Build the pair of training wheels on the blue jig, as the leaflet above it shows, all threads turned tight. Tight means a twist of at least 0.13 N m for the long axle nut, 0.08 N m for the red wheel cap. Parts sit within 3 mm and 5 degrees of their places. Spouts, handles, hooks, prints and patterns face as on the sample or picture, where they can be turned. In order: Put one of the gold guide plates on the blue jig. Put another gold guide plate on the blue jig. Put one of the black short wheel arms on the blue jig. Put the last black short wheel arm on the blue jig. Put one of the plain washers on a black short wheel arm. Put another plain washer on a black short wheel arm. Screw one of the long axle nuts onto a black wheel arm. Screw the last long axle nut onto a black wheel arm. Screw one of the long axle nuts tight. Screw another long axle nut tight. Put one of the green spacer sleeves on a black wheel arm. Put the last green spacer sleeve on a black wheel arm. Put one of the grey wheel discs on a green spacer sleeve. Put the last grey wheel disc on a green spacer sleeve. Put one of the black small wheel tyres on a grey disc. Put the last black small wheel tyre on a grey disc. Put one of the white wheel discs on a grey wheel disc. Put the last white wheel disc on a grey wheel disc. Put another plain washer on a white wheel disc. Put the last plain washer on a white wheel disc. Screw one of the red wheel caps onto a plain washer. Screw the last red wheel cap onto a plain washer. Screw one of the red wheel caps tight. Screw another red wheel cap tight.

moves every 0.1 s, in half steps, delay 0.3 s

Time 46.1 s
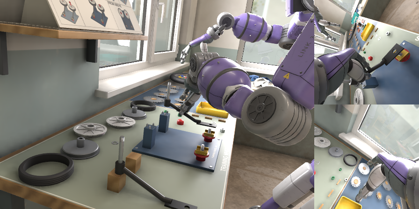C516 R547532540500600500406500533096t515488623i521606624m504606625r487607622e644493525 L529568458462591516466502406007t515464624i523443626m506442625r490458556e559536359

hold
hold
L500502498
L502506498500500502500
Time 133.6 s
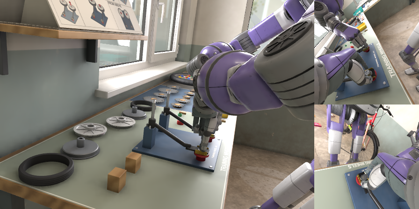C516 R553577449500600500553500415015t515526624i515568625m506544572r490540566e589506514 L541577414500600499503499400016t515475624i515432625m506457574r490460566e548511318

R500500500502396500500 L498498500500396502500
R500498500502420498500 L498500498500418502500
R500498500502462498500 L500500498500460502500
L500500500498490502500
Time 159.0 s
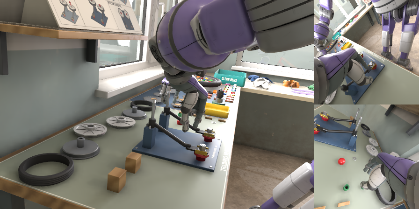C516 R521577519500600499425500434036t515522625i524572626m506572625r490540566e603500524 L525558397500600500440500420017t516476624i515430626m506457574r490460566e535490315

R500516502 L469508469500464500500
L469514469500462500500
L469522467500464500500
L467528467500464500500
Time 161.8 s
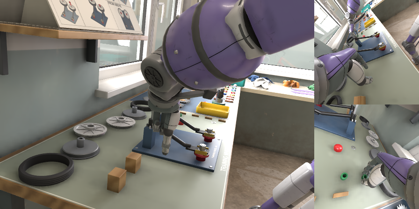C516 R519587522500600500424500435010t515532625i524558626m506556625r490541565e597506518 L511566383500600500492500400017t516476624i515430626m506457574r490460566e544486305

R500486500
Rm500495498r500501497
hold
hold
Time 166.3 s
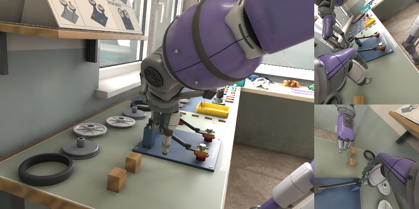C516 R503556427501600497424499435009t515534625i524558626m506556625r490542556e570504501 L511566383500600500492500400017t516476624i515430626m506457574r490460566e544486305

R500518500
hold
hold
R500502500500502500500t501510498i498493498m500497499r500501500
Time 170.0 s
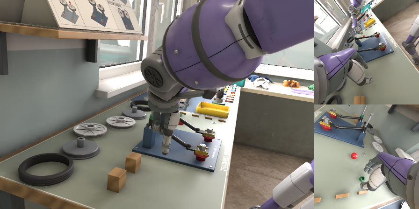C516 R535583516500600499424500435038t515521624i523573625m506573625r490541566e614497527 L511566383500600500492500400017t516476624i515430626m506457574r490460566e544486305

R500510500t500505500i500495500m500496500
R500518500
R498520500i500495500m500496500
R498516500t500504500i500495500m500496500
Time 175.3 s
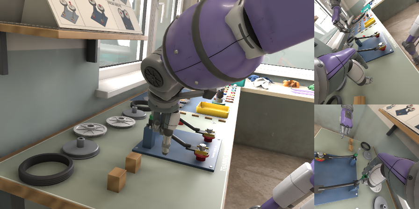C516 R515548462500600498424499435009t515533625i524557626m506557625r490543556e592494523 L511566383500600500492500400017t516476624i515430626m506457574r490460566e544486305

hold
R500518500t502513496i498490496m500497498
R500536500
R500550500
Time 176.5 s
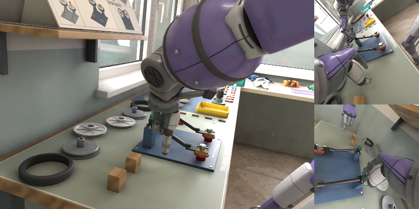C516 R515563462501600498424499435009t515533624i525556626m507557624r490543556e592499520 L511566383500600500492500400017t516476624i515430626m506457574r490460566e544486305

R502504502t500499500i500501500m500501500
R502502502t500499500i500501500
R502492502t500498500i500502500m500502500
R500476500t500498500i500502500m500503500
R500454500t500495500i500507500m500507500r500499501
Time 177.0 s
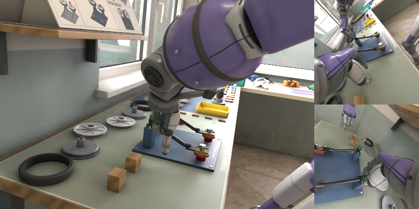C516 R515563462500600498424499435010t515531625i525557626m507557625r490543556e592499520 L511566383500600500492500400017t516476624i515430626m506457574r490460566e544486305

R500440500t500493500i499512499m500510500r500499505
R500438500t500496500i499509500r500499505
R500446500i499505500r500499505
R500458500r500499505
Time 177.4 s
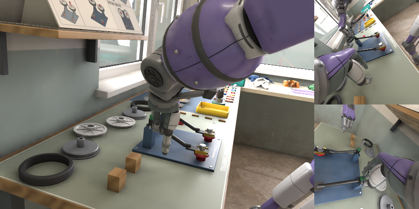C516 R515556463500600498424499435020t515527625i525562626m507563625r490542557e593496522 L511566383500600500492500400017t516476624i515430626m506457574r490460566e544486305

R498468498r500499504
R500484500r500499503
R500496500
R500500500
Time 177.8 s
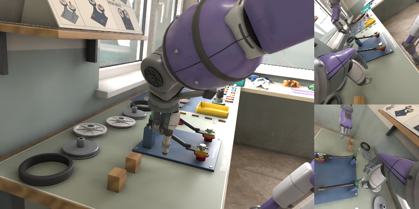C516 R515545462501600498424499435030t514524625i524569626m507569625r490541564e592492523 L511566383500600500492500400017t516476624i515430626m506457574r490460566e544486305

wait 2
Lt499504501i500495501m500500504
Lt499515502i502484502m499496521
Lt499527501i505472500m498474542
Lt500530498i505472497m499451544
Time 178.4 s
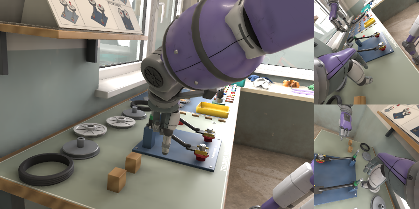C516 R515544462501600498424499435030t514524625i524569626m507569625r490540566e592492524 L511566383500600500492500400017t516476624i515430626m506457574r490460566e544486305

Lt501522497i506481497m501444527
Li504491498m502465507
Lt500504499m501482500
hold
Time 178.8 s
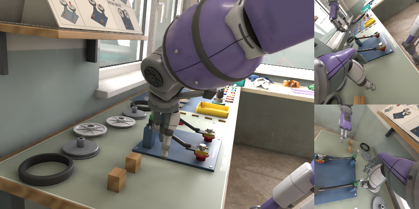C516 R515544462501600498424499435030t514524625i524569626m507569625r490540566e592492524 L511566383500600500492500400079t515505625i520400626m504422623r490460566e544486305

R498498504t501498500i500502500m500502501 L500498500t500498501i500503501m500504500
R490490517500504500500t501494500i500506500m500506501 L497484506500496500500t500492501i500508501m500512500
R483484537500508500500 L493472513500492500500t500488501i500511501m500512500
R469486562500512500500 L477478532500488500500t500487501i500512500m500512500e483498513
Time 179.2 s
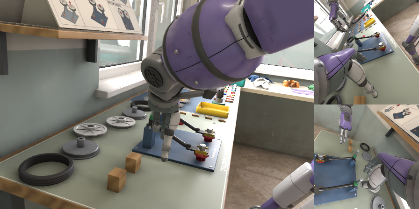C516 R515544462501600498424499435030t515524625i524569626m507569625r490540566e592492524 L511566383500600500492500400096t515512623i524394624m506395625r490460566e544486305

R455494580500518500500t500499500 L463494551500482500500i500511500m500512500
R446504588500522500500 L450512562500476500500i500511500m500512500
R442516585502524500500 L443522561500472500500t500497498i500511500m500512500
R443530579502526500500e477502490 L437526555500470502500t500492499i500511500m500505500
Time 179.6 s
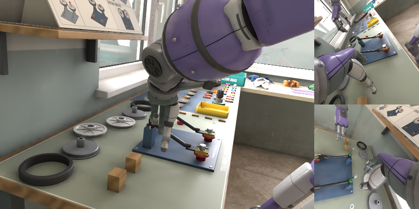C516 R510541472501600498420499441041t515519625i524575626m507575626r490540566e593490525 L508562388500600500499500400074t515498627i523408626m506411625r490460566e541486308

R441542575502528500500 L433526550500468502500t500490500i500505500m500504500
R444558565502528500500 L434524544500468502500t500489500i500504500
R449570554502526502500 L432522538500468502500t500497500i500503500m500504500
R458584543504524502500 L427520536500468502500t500487498i500510498m500509498r500500498
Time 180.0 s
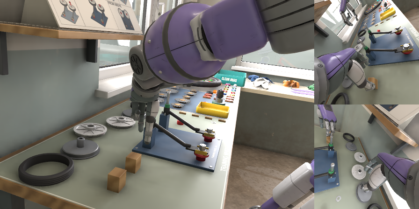C516 R497546490501600498410500457041t515519625i524575626m507575626r490540566e588491522 L495566400500600500520500402054t515491624i523422626m506423625r490460566e533494319

R467588529502522500500 L423518531500468502500t500497500i500501500m501500500r500500501
R478586518502518500500 L419516527500468500500t500491499i500503499m500502499r500500499e475514560
R487574509502512502500 L414514525500470500500t500503501i500496501m500496501r500500501e474508564
R496554502 L416508519500474502500
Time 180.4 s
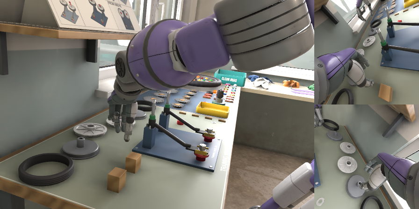C516 R487562501501600499403500474041t515519625i524575626m507575626r490540566e580498514 L480571409500600500543500410035t515480624i523429625m506430624r490460565e528500331

R500534500502502500500 L425506512500478502500m500497501
R500518500 L439504505500486502500
L454506502500492502500
L472510502500496502500
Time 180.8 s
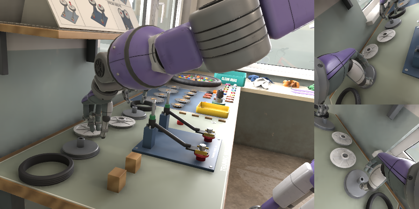C516 R484575503500600499402500481041t515519625i524575626m507575626r490540566e578502510 L464573413501600500559500419039t515480624i523426625m506427625r490460566e524501341

L488514501
L498512498
L500504498
hold
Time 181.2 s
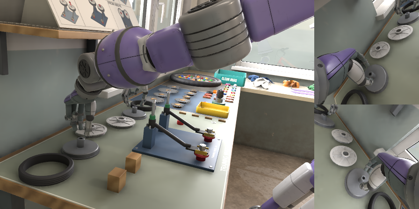C516 R484577503500600500402500482041t515519625i524575626m507575626r490540566e577503508 L454575414500600500565500424041t515481625i523426626m506425626r490460566e522502351

hold
R500512500t500504500i500496500m500496500 L500514500t500496500i500504500m500503500
R500526500t500506500i500493500m500494500 L498528500t500493500i500506500m500505500
R500528498t500506500m500494500 L500532500i500506500m500506500
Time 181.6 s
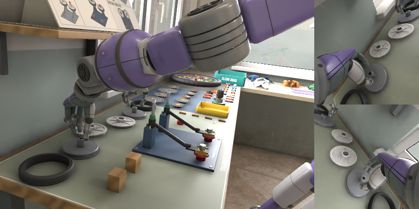C516 R484577503500600500402500482041t515519625i524575626m507575626r490540566e577503508 L453576414500600500565500424041t515481625i523426626m506425626r490460566e522503351

R500522500t500505500i500493500m500494500 L500524500t500494500i500506500m500506500
R500512500500500502500t500505500i500493500m500494500 L500514500t500495500i500506500m500506500
R500504500t500505500i500493500m500494500 Lt500495500i500506500m500506500
R500500500t499505499i500493499m500494499 Lt499495500i500506500m500506500
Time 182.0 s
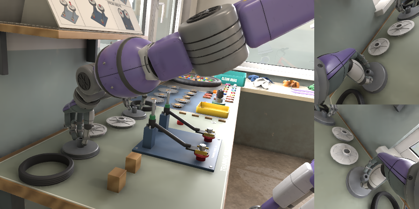C516 R484581503500600500402500482029t515525625i524569626m507569626r490540566e576505506 L453581414500600500565500424029t515475625i523432626m506431626r490460566e523505354

Rt499505499i500493499m500494499 Lt499495500i500506500m500506500
Rt500501500i500498500m500494500 Lt500500499i500502500m500506500
Rt501507498i499497499m499497499 Lt500495499i500504499m500502499
Rt502516496i499494498m499495497r500500497 Lt501486496i499507497m500504497r500500498
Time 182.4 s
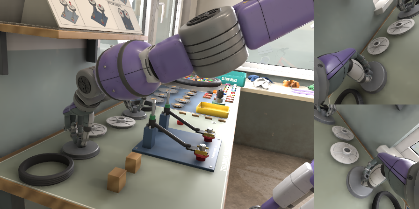C516 R485582503500600500402500482016t515529624i524560626m507561625r490540566e576506505 L453582414500600500565500424016t515470625i524439626m506439626r490460566e523505355

Rt502519494i499492497m499494496 Lt502482495i499508497m500505497r500500497
Rr500500497 Lm500506497r500500497
R500498500t501518494i498490496m500491496r500500497 L500498500m500507497r500500497
R500488500 L500488500r500500497
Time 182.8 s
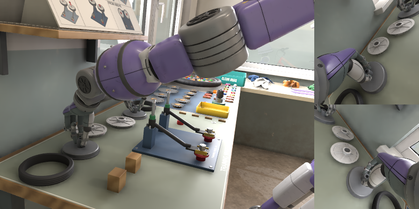C516 R485583503500600500402500482014t515531624i524559626m506560625r490540563e576506505 L453583414500600500565500424014t515469625i524440626m506440625r490460564e523505355

R500476500r500500497 L500476500r500500497
R500472500t502519494r500501497 L500472500
R500478500 L500478498r500499497
R500488500i498490497m499490496r500501498 L500488500t502483495i498509497m499508497
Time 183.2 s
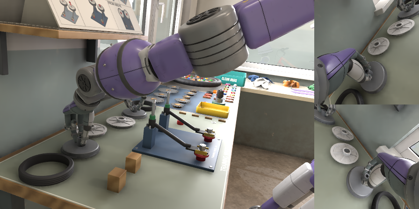C516 R484581503500600500402500482013t515532624i524559625m506560625r490540561e576505506 L453581414500600500565500424014t515468624i524440626m507440625r490460561e523505354

Rt502520493r500501498 L500496500t502481494i498510497r500499498
Lt502479493i497511497m499509496r500499498
Li497511496
R500496500i497489496r500501499 L504498498m500510496r500499499
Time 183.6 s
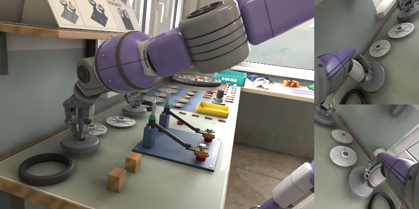C516 R484577503500600500402500482013t515532624i524559625m506560625r490541558e577503508 L453577414500600500565500424013t515468625i524440626m506440625r490459558e522503351

R502478498e503484512 L519492492
R504456498e510474525 L539488485
R508432495 L564482477
R517418487 L585478471e524486412
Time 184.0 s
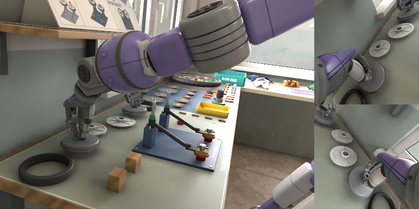C516 R485575503500600500402500482013t515532624i524559626m505560625r490543556e578502510 L455576413500600500565500424013t515468625i523440626m506440625r490457556e523503349

R526408480 L593472470e530482412
R537416471 L595472472e533484423
R543422462 L595468474
R548430452 L594462478500500498500
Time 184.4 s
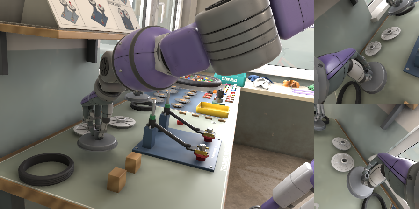C516 R487561501499600500402499482013t515532624i524559626m505560625r490543556e582497516 L469572408499600500565501424013t515468625i523440626m506440625r490457556e526501336

R551440442 L592458482
R556448433498498498500 L591452488
R555462426 L587446497500500498500
R553474420e508496505 L578438507
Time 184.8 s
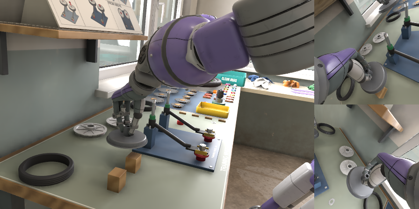C516 R499543491499600500402499482013t515532624i524559626m505560625r490543556e592490524 L492564403499600500565501424013t515468625i523440626m506440625r490457556e536496317

R547488420e498502498 L565430520500500498500
R541496421 L549422536
R530506432498500500500 L521424554
R521514446t501519494 L498428568
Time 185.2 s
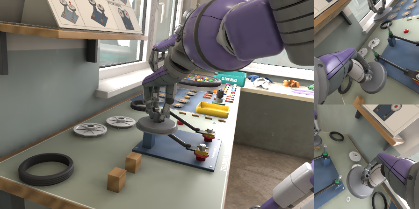C516 R510537474500600500402500481013t515532624i524559626m505560625r490543556e594489525 L509550404499600501565501424013t515468625i523440626m506440625r490457556e539493312

R511518469 L475444576e445508574
R505518486 L461466575e449506576
R502512496 L461500559
L468526539
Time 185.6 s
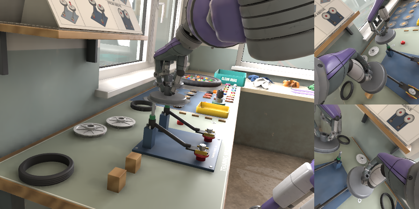C516 R515539463499600499402499481013t515532624i524559626m505560625r490543556e592492523 L511537415500600501565501424013t515468625i523440626m506440625r490457556e533494319

L482534521502500500500
L495528506
L500516500
L500506500
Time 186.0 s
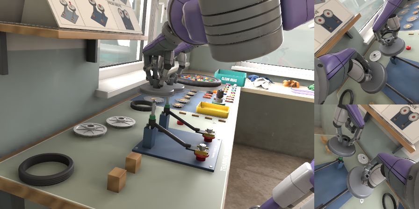C516 R516541462500600499402500481013t515532624i524559626m505560625r490543556e592494522 L503539427501600500565500424013t515468625i523440626m506440625r490457556e526497333

hold
hold
R498504500 L500502500502500502500
R498508502498500500500 L500504500
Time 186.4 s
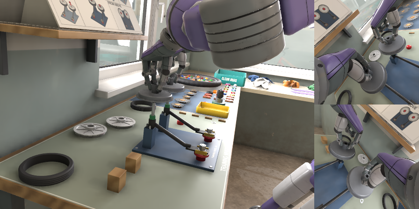C516 R516541462500600499402499481013t515532624i524559626m505560625r490543556e592494523 L503541427501600501565500424013t515468625i523440626m506440625r490457556e526498333

R500510500 L500506500
R500510500 L500508500
R500510500 L500510500
R500508500t500520493m501491496 L500510500
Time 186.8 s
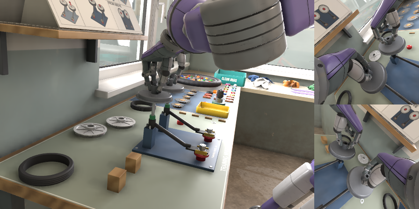C516 R515542462500600498402499481013t515532624i524559626m505560625r490543556e592494522 L503542427500600502565502424013t515468625i523440626m506440625r490457556e527499333

R500506500 L500506500
hold
hold
hold
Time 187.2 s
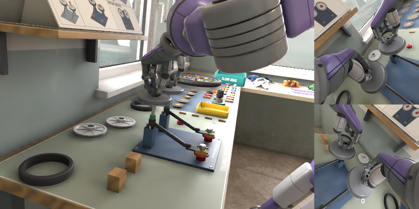C516 R515544462500600498402499481013t514532624i524559626m506560625r490543556e592495522 L503544427500600502565501424013t515468625i523440626m506440625r490457556e527500333

hold
hold
hold
Rt503519494
hold
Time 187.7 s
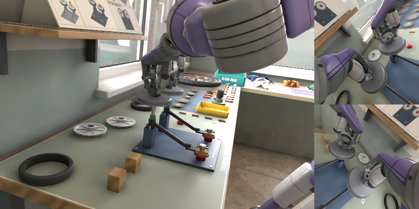C516 R515544462500600498402499481013t514532624i524559626m507560626r490543556e592496522 L503544427500600502565502424013t515468625i523440626m506440625r490457556e527500333

hold
hold
hold
R500514500502500502500 L500514500
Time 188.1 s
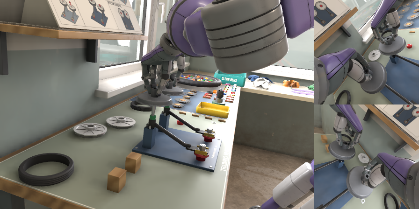C516 R515544462500600498402499481013t514532624i524559626m507560625r490543556e592496522 L503544427500600502565502424013t515468625i523440626m506440625r490457556e527500333

R502528498506500503500 L500528500
R502540498 L502540500502500500500t501479492i499511496r500499500
R500542500 L500540500
R502538500 L500536500
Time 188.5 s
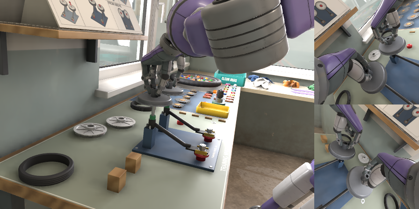C516 R515546462499600499402499481013t515532624i524559626m507560625r490543556e593497521 L503546427500600502565501424013t515468625i523440626m506440625r490457556e528501333

R500526500 L500526500
R500512500
L500504500
hold
